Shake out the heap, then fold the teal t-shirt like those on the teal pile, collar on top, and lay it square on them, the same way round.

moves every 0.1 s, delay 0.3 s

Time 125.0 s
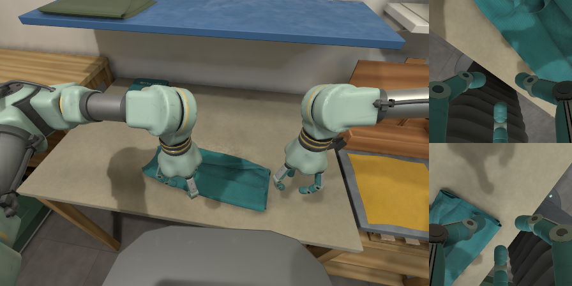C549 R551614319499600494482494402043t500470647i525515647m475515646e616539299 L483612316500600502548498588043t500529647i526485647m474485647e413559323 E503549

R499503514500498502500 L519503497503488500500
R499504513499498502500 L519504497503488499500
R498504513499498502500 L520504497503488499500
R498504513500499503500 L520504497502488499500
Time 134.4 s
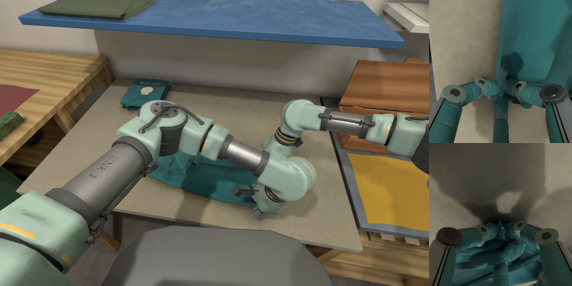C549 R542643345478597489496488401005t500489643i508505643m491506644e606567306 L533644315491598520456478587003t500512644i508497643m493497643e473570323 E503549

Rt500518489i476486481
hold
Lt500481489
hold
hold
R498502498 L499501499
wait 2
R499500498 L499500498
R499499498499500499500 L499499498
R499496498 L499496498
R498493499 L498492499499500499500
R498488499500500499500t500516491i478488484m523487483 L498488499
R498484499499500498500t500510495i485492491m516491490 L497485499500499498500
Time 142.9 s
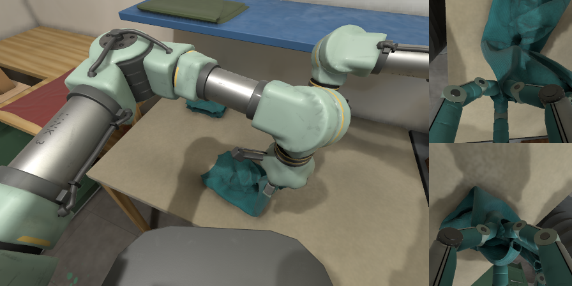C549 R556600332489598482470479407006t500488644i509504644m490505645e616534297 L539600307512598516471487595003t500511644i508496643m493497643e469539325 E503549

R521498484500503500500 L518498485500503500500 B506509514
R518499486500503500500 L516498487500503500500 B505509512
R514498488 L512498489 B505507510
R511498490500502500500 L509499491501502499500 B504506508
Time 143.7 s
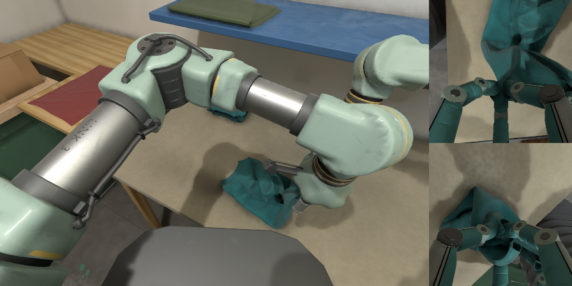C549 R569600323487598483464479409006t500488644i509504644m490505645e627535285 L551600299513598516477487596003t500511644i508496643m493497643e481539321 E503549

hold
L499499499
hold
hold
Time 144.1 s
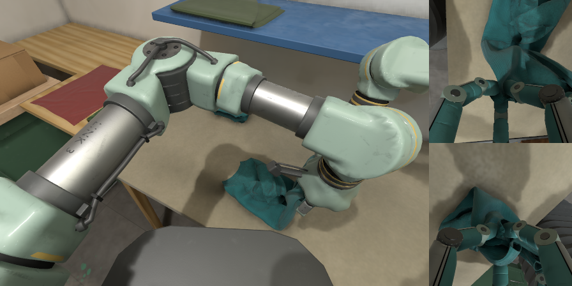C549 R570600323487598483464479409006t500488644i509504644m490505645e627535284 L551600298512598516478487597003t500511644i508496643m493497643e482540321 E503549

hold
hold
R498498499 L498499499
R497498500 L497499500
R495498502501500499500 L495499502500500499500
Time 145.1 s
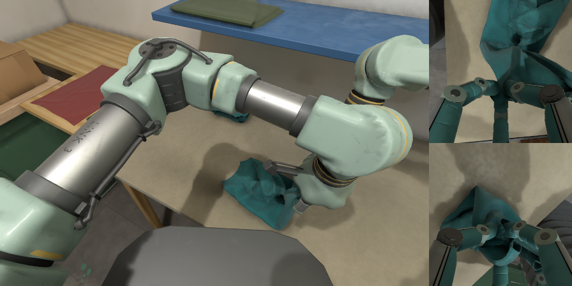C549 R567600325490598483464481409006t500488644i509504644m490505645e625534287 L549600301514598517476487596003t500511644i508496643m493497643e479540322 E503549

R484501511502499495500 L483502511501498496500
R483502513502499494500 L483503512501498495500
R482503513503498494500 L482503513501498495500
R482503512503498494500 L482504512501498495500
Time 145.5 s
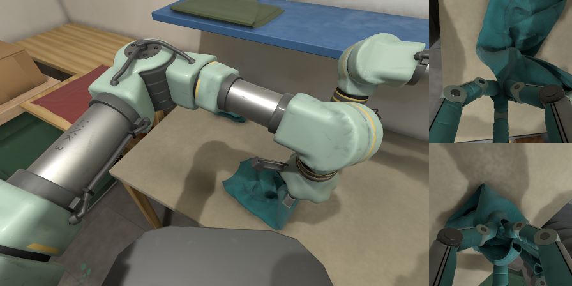C549 R563601329496599485464485408006t500488644i509504644m490505645e620533293 L544601305519597518474487596003t500511644i508496643m493497643e472543325 E503549

R483504511502498494500 L482504512501498496500
R483505511501499495500 L483505511500498496500e473520506
R483507511500498495500 L483507511499499495500
R483508511500498495500 L483508511498499495500
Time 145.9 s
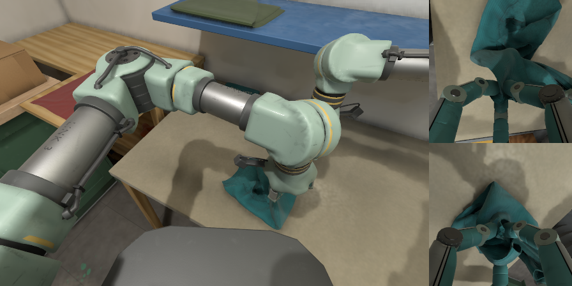C549 R557603334504599488465490407006t500488644i509504644m490505645e612531300 L538603309524595519471488595003t500511644i508496643m493497643e462546327 E503549

R483509511499498495500 L483509511498499495500
R484511511499498495500 L483511511497498495500
R485512510499498495500 L484513510498498495500
R485513509500498495500 L484513510498498495500
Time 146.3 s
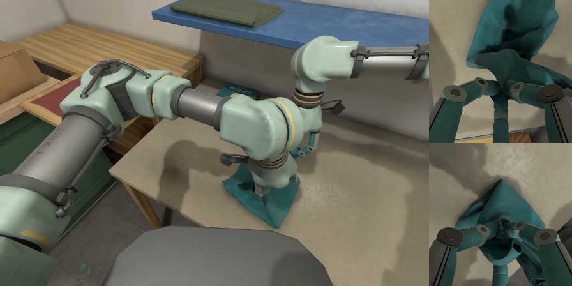C549 R552605338509599487467491406006t500488644i509504644m490505645e604532306 L534605313528594518470491595003t500511644i508496643m493497643e452554329 E503549

R485513509500498496500 L485513509498499495500
R485513509499498496500 L485513510498498495500
R486513509498498496500 L486514509497498495500
R486514509498498496500 L486514509497498496500
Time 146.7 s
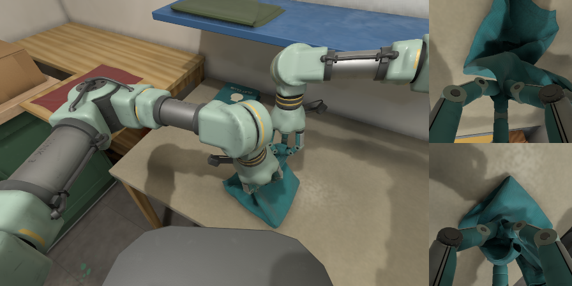C549 R547611342516598486469492405006t500488644i509504644m490505645e595534312 L528611317535593515467497594003t500511644i508496643m493497643e442563328 E503549

R487515509498498496500 L487515509497499496500
R487516508497498497500 L487515509497499496500
R488516508497498497500 L488516508497498495500
R488516507497498497500 L488517507497498495500
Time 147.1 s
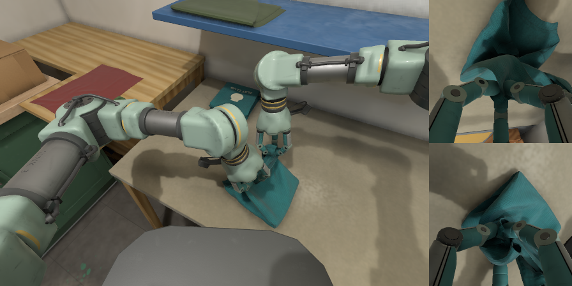C549 R543616345520597484470491405006t500488644i509504644m490505645e587538316 L524616321539591513465502594003t500511644i508496643m493497643e433571325 E503549

R489516507498498497500 L489517507497498495500e480527486
R490517507497498497500 L489518507497498496500e482525486
R491517506497498497500 L490518506496498496500e484523486
R492518505495497498500 L491518506495498496500e485520487
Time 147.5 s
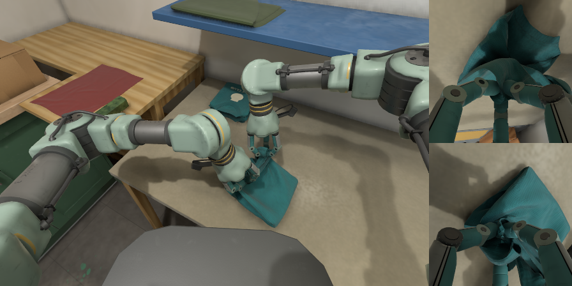C549 R539622348524595481472488405006t500488644i509504644m490505645e578543320 L520622324544589510463507593003t500511644i508496643m493497643e425580321 E503549

R493518504495497498500 L493518504495498496500e488519487
R494518504495497499500 L494517504495498497500
R495515503495497499500 L495515503496498497500
R497513502496498500500 L496514502496498497500
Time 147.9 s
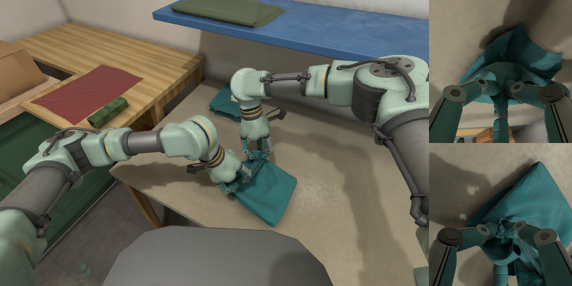C549 R536629351528593476475483405006t500488644i509504644m490505645e571549322 L517629326548588506462515591003t500511644i508496643m493497643e420588317 E503549

R498510501497498500500 L497511501
R498508500498499500500 L498508500498499498500
R499505500498499499500 L499505500499499499500
R500503500 L500503499
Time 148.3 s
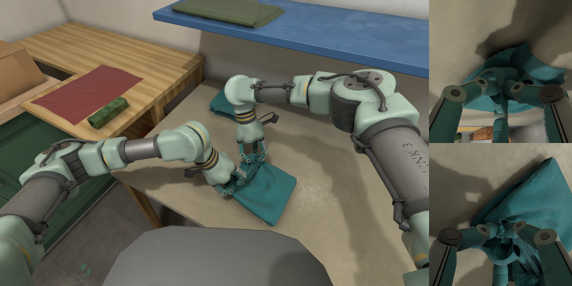C549 R535635352529591472477478405006t500488644i509504644m490505645e565555322 L515635327551586503460521589003t500511644i508496643m493497643e417592313 E503549

R500501499 L500501499499500500500
hold
hold
hold
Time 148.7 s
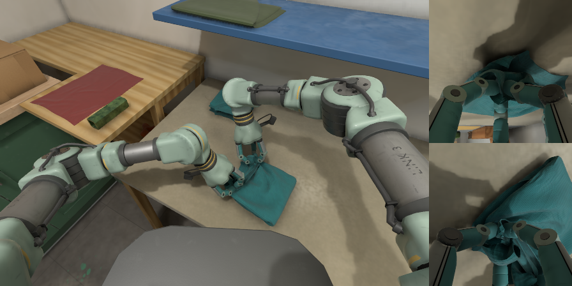C549 R534637352530591470478476405006t500488644i509504644m490505645e563557323 L515637328552586502460522589003t500511644i508496643m493497643e417594312 E503549

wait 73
R502495498 L502495498
R503491497 L503491497501500499500
R507483494502500500500 L507483495
R510476492503501499500 L509476492502501499500
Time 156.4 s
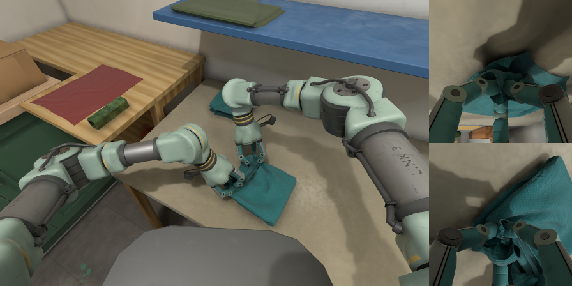C549 R534636352530591470478476405006t500488644i509504644m490505645e563557323 L515636327552586501460523589003t500511644i508496643m493497643e417594312 E503549

R514469489504501498500 L514469489503501498500
R516466487504502498500 L516466487503502498500
R519465485504501499500e524467494 L519465485503501498500
R520465483503502499500 L520465484504501499500
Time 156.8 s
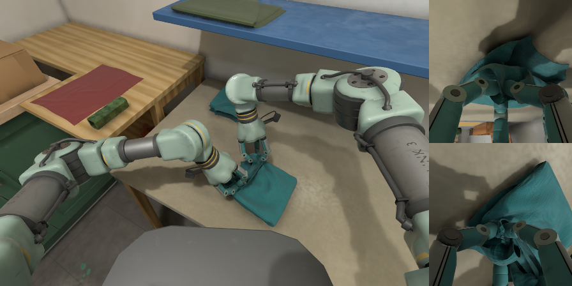C549 R538628349531591473477480405006t500488644i509504644m490505645e569550322 L519628325553585503461521590003t500511644i508496643m493497643e418590315 E503549

R522466482503501500500 L522466482504501500500
R523467481503502500500t500509496i488494492m513493492 L523467481504501501500
R524470480504501500500t500508497i489494494m512494494 L524470480504501501500e531478514
R525473479503502499500 L526473478504501501500e534481512
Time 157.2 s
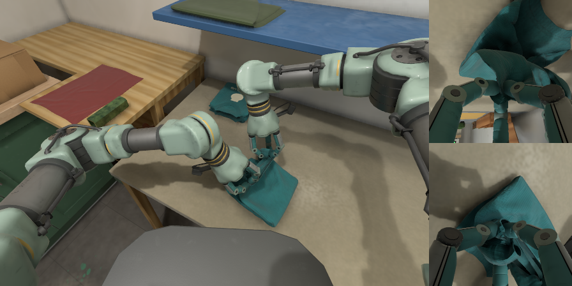C549 R544617345531592476475484404006t500488644i509504644m490505645e579538319 L525617320554584506463518591003t500511644i508496643m493497643e425583320 E503549

R526476478502501499500t500508496m512493493 L526476478503501500500
R527478478502502499500i488494493 L527479477502501500500
R528481477t500509496m513493493 L528481477501502500500
R529483476502502499500 L530483476501502500500
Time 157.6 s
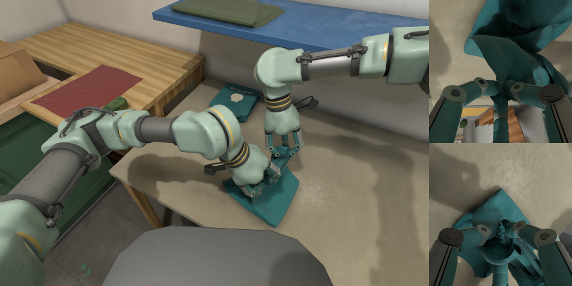C549 R553608338531593480473489404005t500489645i509504645m490505645e590529313 L534608313553584509464513592003t500511644i508496643m493497643e437574325 E503549

R528486477 L528486477
R525489479501501498500 L525489478501501500500
R519493484 L518492484
R512495489 L512495489
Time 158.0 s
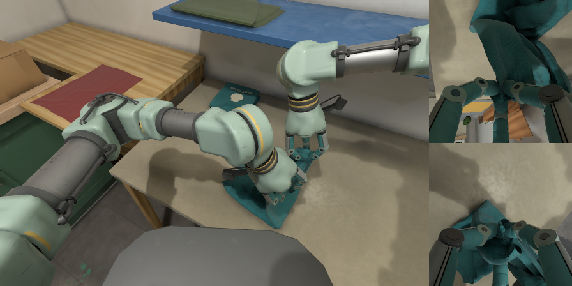C549 R563602330532593482472491405005t500489645i509505645m491505645e601523306 L544602305553584509465512593003t500511644i508496643m493497643e450567327 E503549

R504497495 L504498495500500499500
R498498499 L498499499
R493500503499500498500 L493500503499500498500
R489502506 L489502506498500498500e483515499
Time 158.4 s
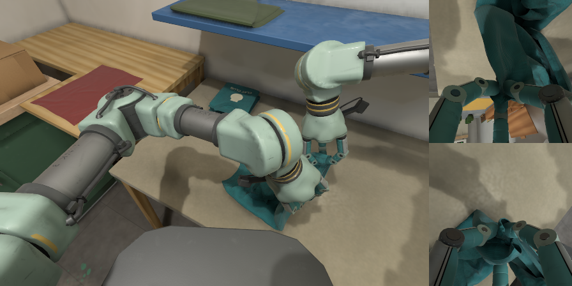C549 R569600326533593482471492405005t500489645i509505645m491505645e606522302 L550600301554584509466511593003t500511644i508496643m493497643e457565327 E503549

R486504509498499497500 L486504509497500497500e477520498
R484506511498499497500 L484506511496500497500e473522497
R482508512497498496500 L482508513496500496500e470523495
R481509512498498496500 L481509513496500496500e468524494
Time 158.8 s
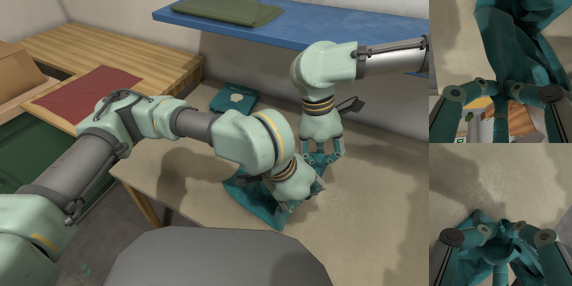C549 R565601328535592481471491405005t500489645i509505645m491505645e602522305 L546601304556583507466515593003t500511644i508496643m493497643e453568327 E503549

R481510512497498496500 L481511512496500496500
R482511512497499496500 L482511512496500496500
R483512512497499496500 L483512511496500497500
R483514511496499497500 L483513512497501497500
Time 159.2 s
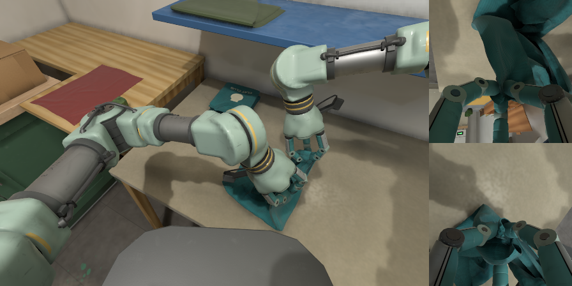C549 R559605333540589478473488404005t500489645i509505645m491505645e592524311 L540605308559580503467521592003t500511644i508496643m493497643e442576325 E503549

R484515511496499497500 L483516511497501497500
R484517511496499497500 L484517511497501497500
R485517510496499497500 L485518510497501497500i476513482
R486518509496499497500 L486518509497501497500
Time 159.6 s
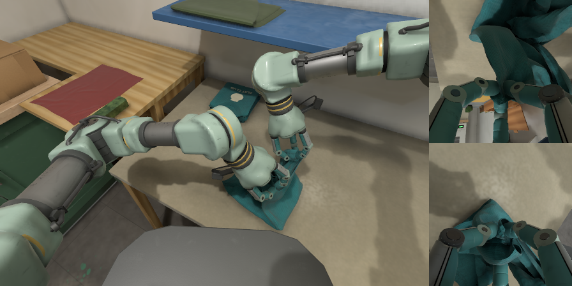C549 R554609337543586474473485405005t500489645i509505645m491505645e582529316 L535609312562578499469526591003t500511644i508496643m493497643e432583322 E503549

R487518509496499498500 L487519509497501497500
R488519509496499498500 L487519509497501497500
R488520508495499499500 L488519508498501497500
R489520507495498499500 L489520507497501497500
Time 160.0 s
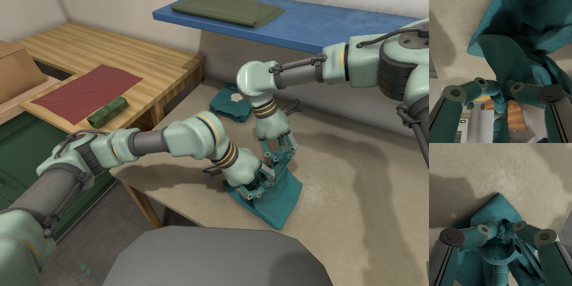C549 R550616341547583470474481405005t500489645i509505645m490505645e573535320 L530616316565576495471531591003t500511644i508496643m493497643e425590317 E503549

R489521507495499499500 L490521506497501497500
R491521506496499498500 L491521506497501497500e491518485
R492521505496500498500 L492521505498501498500e493517486
R494520504496500498500e480532501 L493520504498501499500
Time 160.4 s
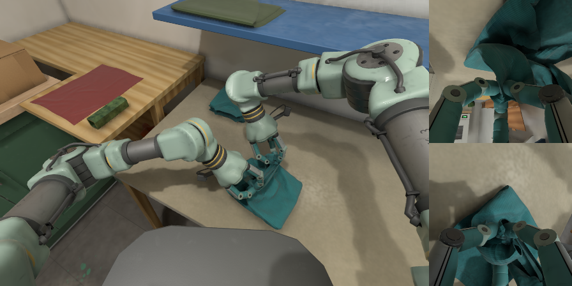C549 R545624344548580465475475407005t500489645i509505645m490505645e565544322 L526624319568573491473535590003t500511644i508496643m493497643e419596312 E503549

R496517502497500498500e483531501 L495517503498500499500
R498514501497500498500 L497514502498500499500
R499509500 L499509501
R499506500 L500506500
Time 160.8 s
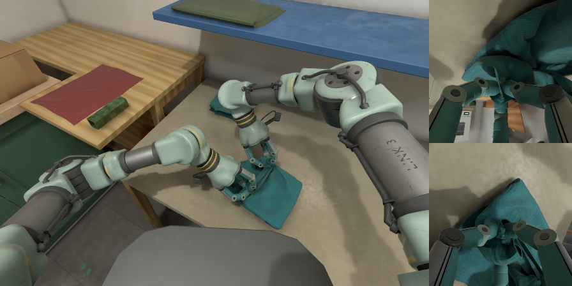C549 R543632346551577461474470408005t500489645i509505645m490505645e558554323 L524632321569571488475539589003t500511644i508496643m493497643e417601307 E503549

R499503499500500500500 L500502499
hold
hold
R501498499
